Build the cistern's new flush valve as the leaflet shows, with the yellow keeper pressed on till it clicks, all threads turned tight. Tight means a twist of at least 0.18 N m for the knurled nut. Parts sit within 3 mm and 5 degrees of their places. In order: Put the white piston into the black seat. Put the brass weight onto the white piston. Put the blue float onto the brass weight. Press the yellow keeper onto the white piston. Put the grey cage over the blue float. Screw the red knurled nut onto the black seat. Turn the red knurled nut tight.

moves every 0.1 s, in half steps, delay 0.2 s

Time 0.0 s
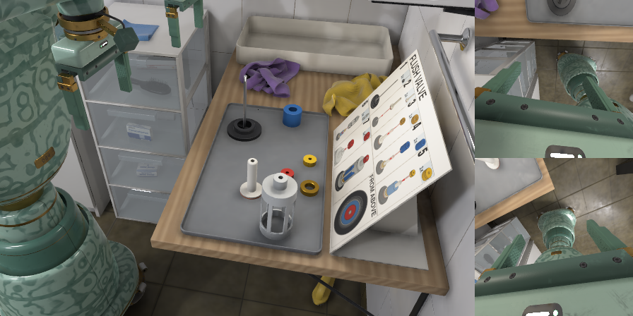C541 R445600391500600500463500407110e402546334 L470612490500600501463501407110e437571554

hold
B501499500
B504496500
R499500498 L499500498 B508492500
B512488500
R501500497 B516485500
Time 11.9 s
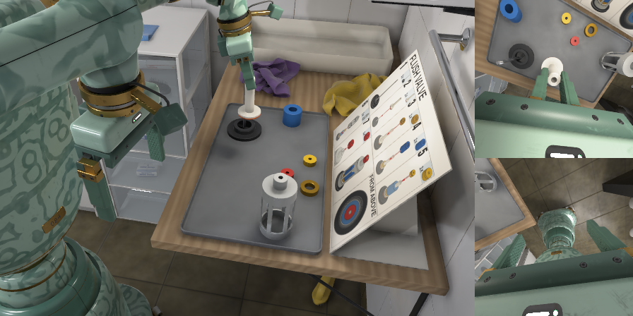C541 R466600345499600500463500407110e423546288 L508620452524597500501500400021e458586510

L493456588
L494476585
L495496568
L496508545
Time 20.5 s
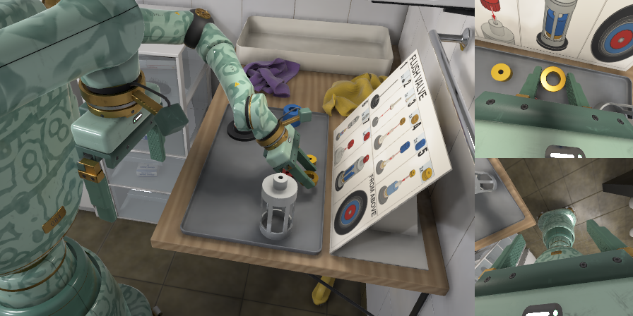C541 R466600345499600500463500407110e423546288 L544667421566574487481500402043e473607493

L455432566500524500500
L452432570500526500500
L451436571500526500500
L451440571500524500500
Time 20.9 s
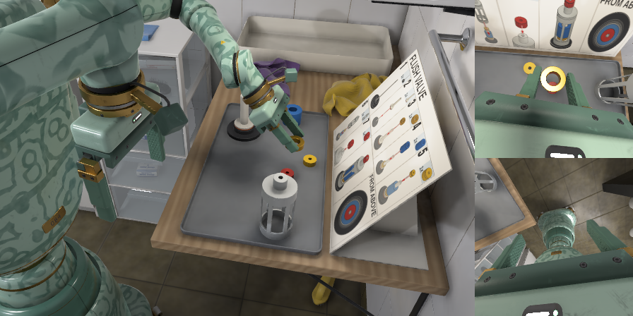C541 R466600345499600500463500407110e423546288 L535650436563574477465500406043e460593508

L450442576502524499500e397446536
L450446576502524499500e398450526
L448450577500526500500e399458518
L447450580500524500500e407472511
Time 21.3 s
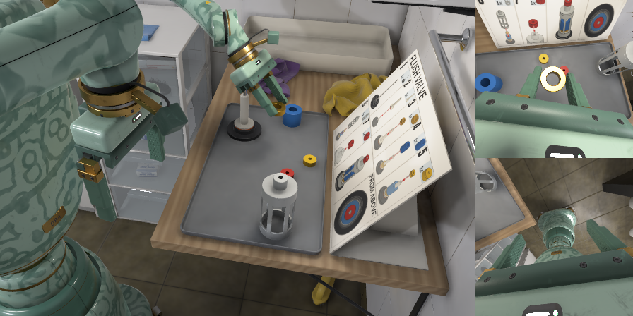C541 R466600345499600500463500407110e423547288 L524637451557574466448500415043e439580518

L448460577500520500500
L450472576500518500500
L462492559500512500500
L476506540500506500500
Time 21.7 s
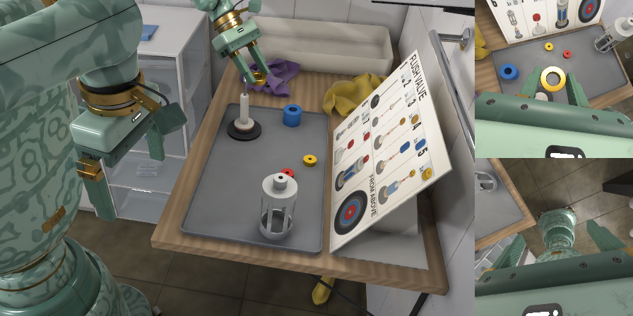C541 R466600345499600500463500407110e423546288 L512627468551574456434500425043e419574521

L489508519
hold
L498500501
hold
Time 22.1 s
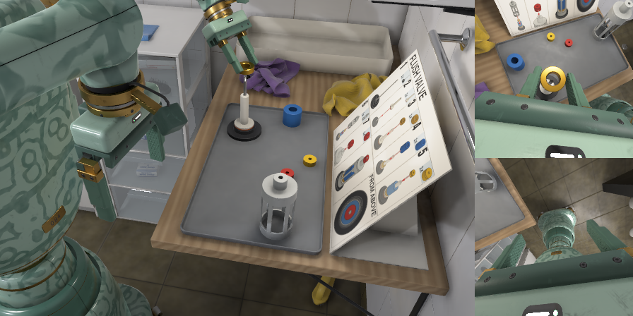C541 R466600345499600500463500407110e423546288 L507627477548574453430500429043e410575521

L498504501
L499524498498500501500
L499548498
L499566498
L498572501
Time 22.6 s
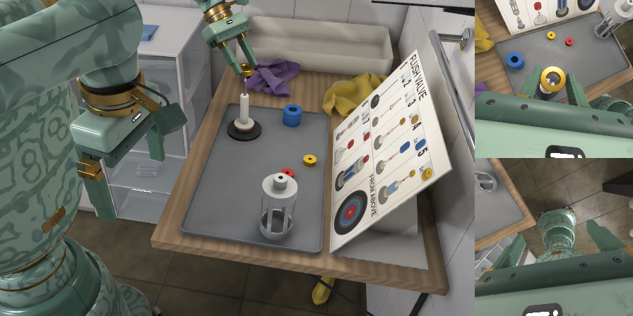C541 R466600345500600500463500407110e423546288 L506630477547574452430500429043e411575521

L498558501
L498542501
L497550499
L498564501
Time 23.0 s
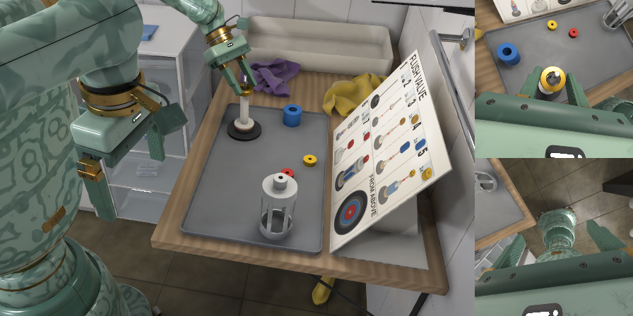C541 R466600345499600500463500407110e423546288 L507644477547574452430499429043e414578521

L498574501
L498576501
L498560501
L498538501
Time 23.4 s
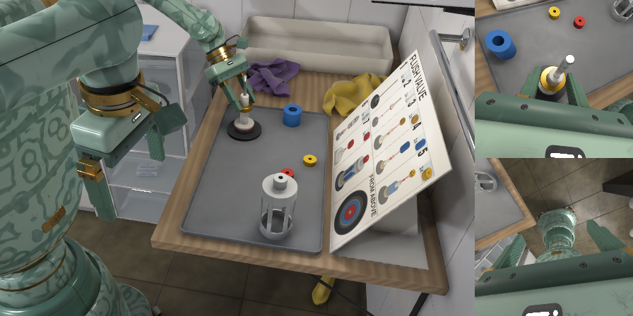C541 R466600345500600500463500407110e423546288 L507657477547574452430499429043e419581522

L498516501
hold
L497502499500500500500
hold
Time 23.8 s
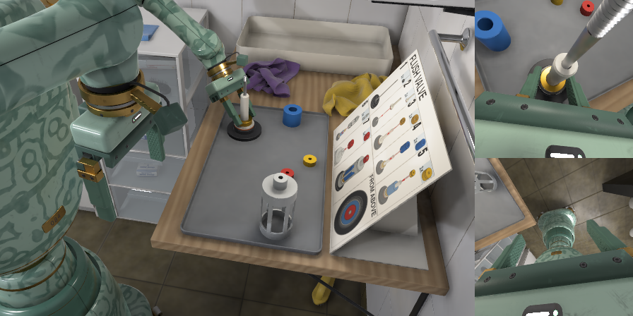C541 R466600345500600500463500407110e423546288 L507667477548574452430500429043e423585522

hold
L498500501500500500523
hold
L498500501
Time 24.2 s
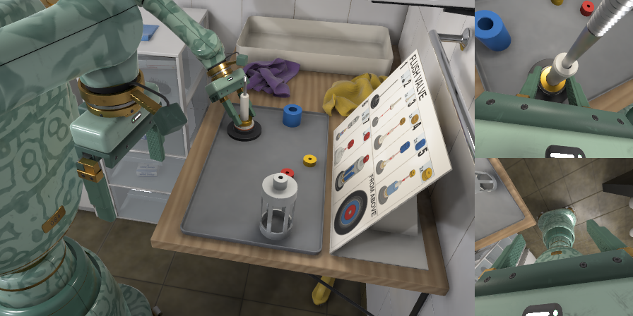C541 R466600345500600500463500407110e423546288 L507667477548574452430499429043e423585522

hold
hold
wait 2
L486478512
L475456524e446492502
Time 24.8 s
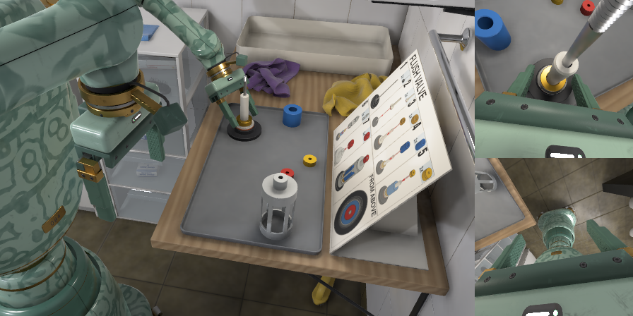C541 R466600345499600500463500407110e423546288 L506667477548574452430499429066e423585522

L471434529e435484500
L478418524500498500505e440476496
L490402518500496500500e453466495
L507394510500494500500e472464494
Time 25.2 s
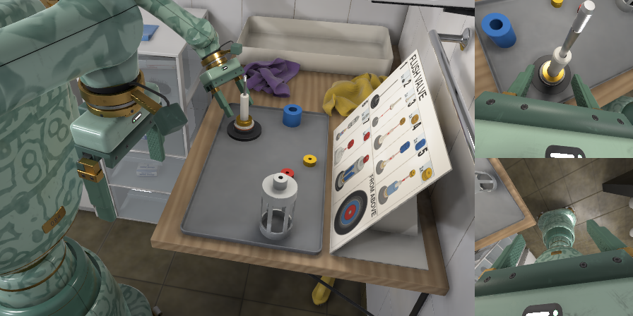C541 R466600345499600500463500407110e423546288 L503661480548574452430499429066e414583522

L524394508500492500500e492468496
L542404509500492500500e515476497
L566432509500492500500e544490502
L584470507498492501500
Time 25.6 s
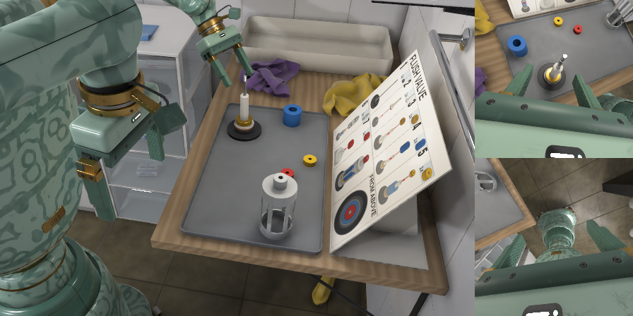C541 R466600345499600500463500407110e423546288 L503637484550574455433500426071e407575521

L594514508497490499500
L591550507499490498500
L580574505502490499500
L571586506502490499500
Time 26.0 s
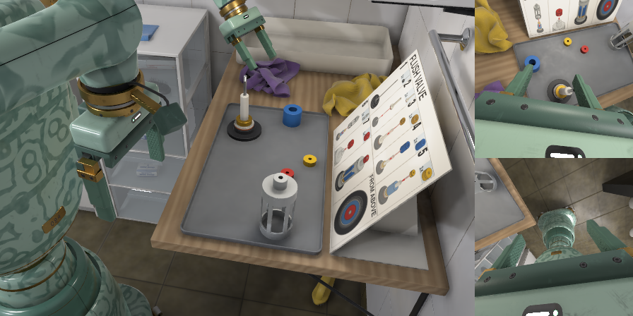C541 R466600345500600500463500407110e423546288 L520629486552574458438499422071e420575521

L559592507499492498500
L548592504499492498500
L534576504502494499500
L519552504
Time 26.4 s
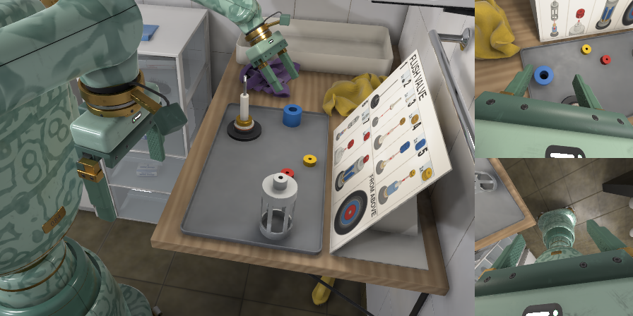C541 R466600345500600500463500407110e423546288 L535647487555574461443499418071e437582519

L508528504
hold
hold
hold
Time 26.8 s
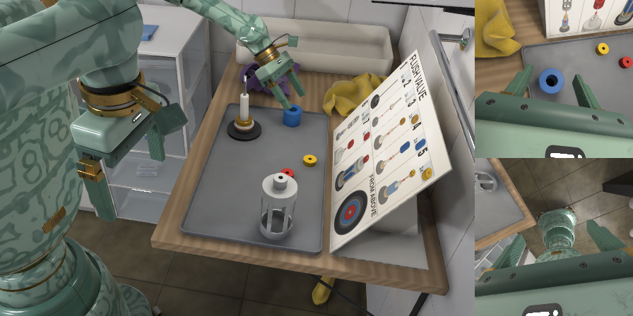C541 R466600345500600500463500407110e423546288 L541659488556574462445499417071e445586516

L499516498500498500500
L499534496
L501548497
L500552500
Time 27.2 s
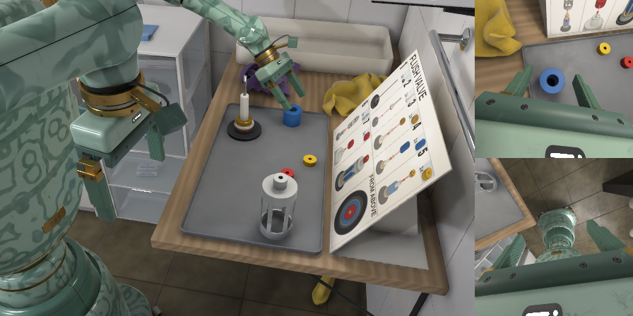C541 R466600345500600500463500407110e423546288 L541660488556574463445499416071e445586516

L497536499
L497518499500500500460
L498506501500500500460
L498504501500500500460
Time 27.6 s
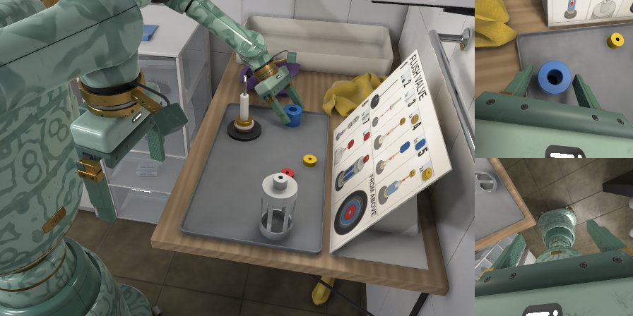C541 R466600345499600500463500407110e423546288 L541670487556574463445499416071e449589514

L498502501500500500490
L498502501501500502490
L498502501501500502490
hold
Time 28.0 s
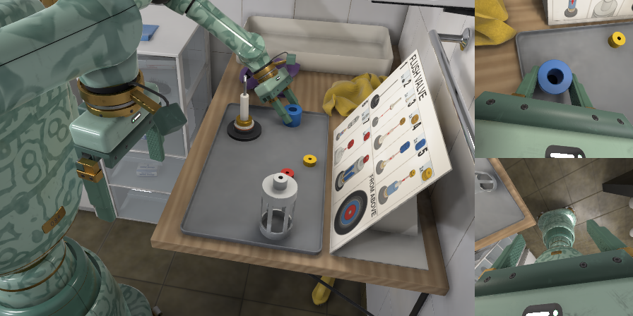C541 R466600345500600500463500407110e423546288 L541671487556574463445499416051e450589514

hold
hold
L498478501
L497450499
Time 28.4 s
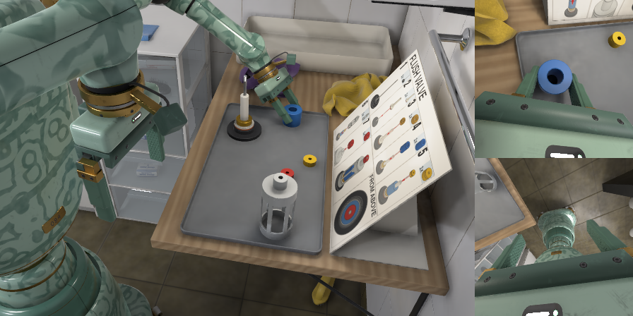C541 R466600345499600500463500407110e423546288 L541671487556574463445499416051e450589514

L491420497500504500500
L480404492499508498500
L471400488499510498500
L461400485500512500500
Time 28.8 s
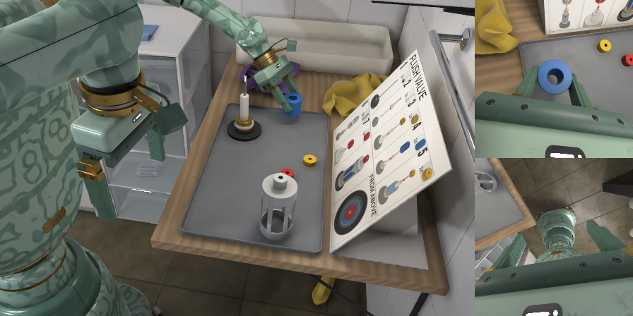C541 R466600345499600500463500407110e423546288 L539659487555574462444499417051e445586516

L453404483498512501500e442480514
L445408481498512501500
L437414477498514501500
L429424475500514500500
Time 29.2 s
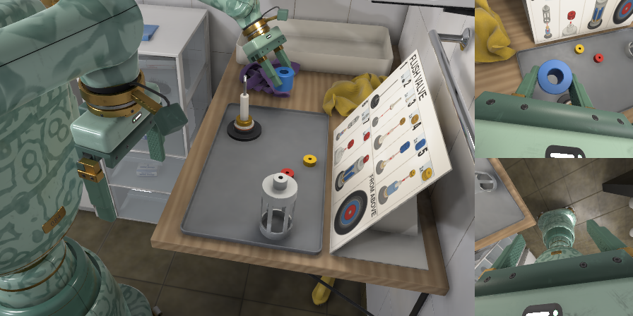C541 R466600345499600500463500407110e423546288 L530638484552574458438499422051e433580520

L422444472500512500500
L420466473498510501500
L435490478
L454508485498504501500
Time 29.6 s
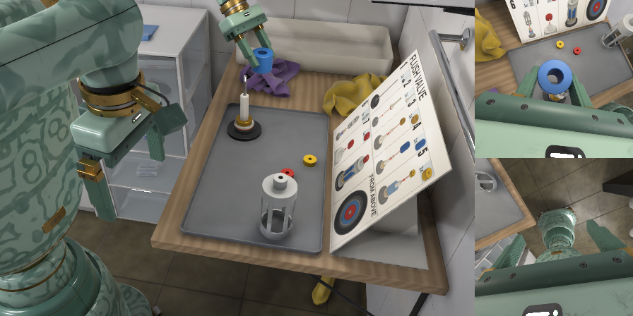C541 R466600345499600500463500407110e423546288 L515624479549574454432500427051e419575521

L477510491
L493504497
hold
hold
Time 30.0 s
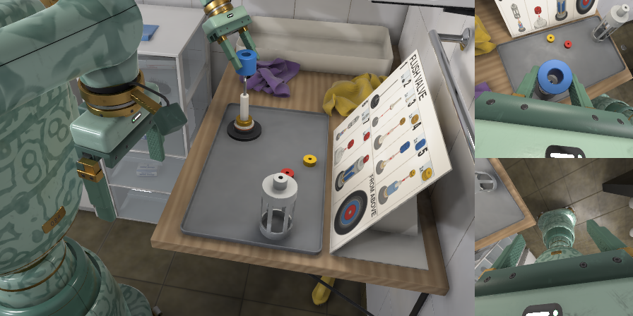C541 R466600345499600500463500407110e423546288 L507624476548574453430499429051e410573521

L497522499
L497548499499500498500
L500564500
L498570501
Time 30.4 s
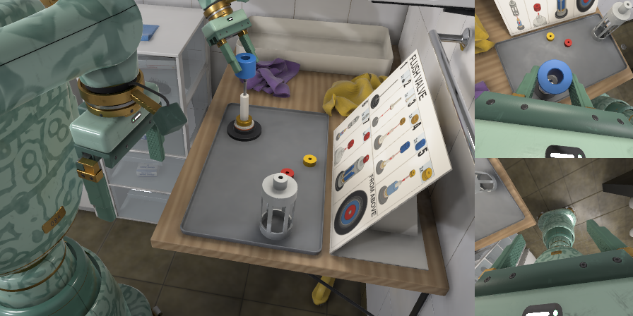C541 R466600345500600500463500407110e423546288 L506626476547574453430499429051e411573521

L498558501e509518503
L498544501
L498544501
L500554500
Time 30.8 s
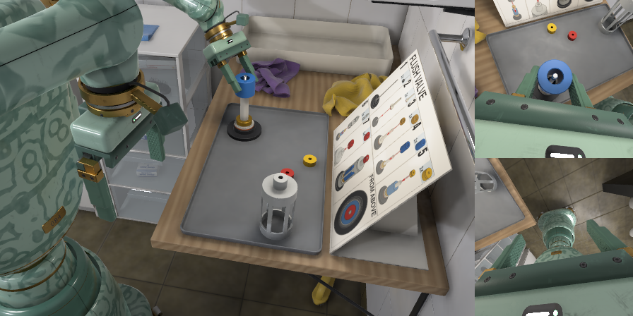C541 R466600345499600500463500407110e423546288 L507640476548573452430499429051e413577521

L499564498
L498568501
L498554501
L498532501
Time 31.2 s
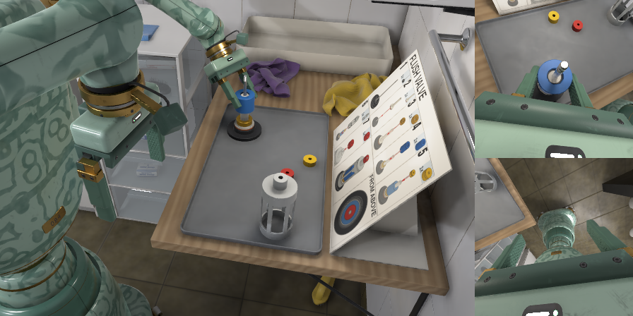C541 R466600345499600500463500407110e423546288 L507654476548574452430499429051e417580522

L497514499
hold
L498502501
hold
